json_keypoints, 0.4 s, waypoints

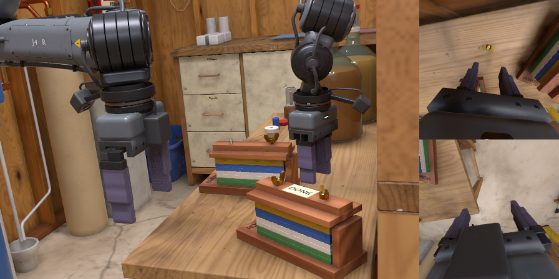R 171 -340 872, 0 0 -100, 0 -100 0, 94. L 343 -11 793, 0 0 -100, -33 -94 0, 46. Base. Camera 495 -854 1111, -38 89 -27, 93 36 -10
{"right": {"points": [170.6, -340.3, 991.9, 170.6, -283.3, 871.9, 170.5, -397.3, 871.8]}, "left": {"points": [342.8, -11.1, 912.9, 331.8, -42.7, 792.9, 353.8, 20.0, 792.8]}, "base": [0.0, 0.0, 0.000]}

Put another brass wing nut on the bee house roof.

{"right": {"points": [170.8, -340.1, 991.6, 170.8, -283.0, 871.6, 170.7, -397.0, 871.6]}, "left": {"points": [349.7, -11.8, 912.5, 357.9, -44.3, 792.6, 341.7, 20.1, 792.4]}, "base": [-0.1, 0.0, 0.000]}
